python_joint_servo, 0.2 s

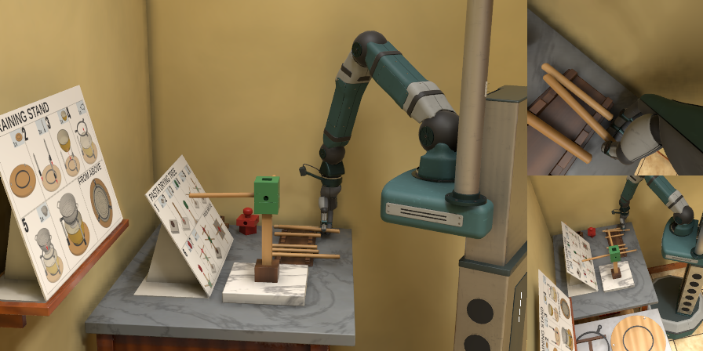R joints 26 51 108 21 43, 465 -160 29, -22 56 -80, 29 -74 -60, 7, tips 16 35 124, 22 58 125, 4 57 126. Torso joints 695. Base. Camera -518 1695 754, 53 -81 -26, -84 -54 0
arm.servo_j([0.453, 0.892, 1.887, 0.362, 0.744])
arm.gripper.move(0.007)
arm.move_thumb(0.016, 0.035, 0.124)
arm.move_index(0.022, 0.058, 0.125)
arm.move_middle(0.004, 0.057, 0.126)
torso.move(0.695)
base.move(0.000, 0.000, 0.000)

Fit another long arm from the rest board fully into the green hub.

arm.servo_j([0.452, 0.853, 1.904, 0.383, 0.741])
arm.gripper.move(0.000)
arm.move_thumb(0.016, 0.048, 0.120)
arm.move_index(0.021, 0.050, 0.122)
arm.move_middle(0.004, 0.052, 0.123)
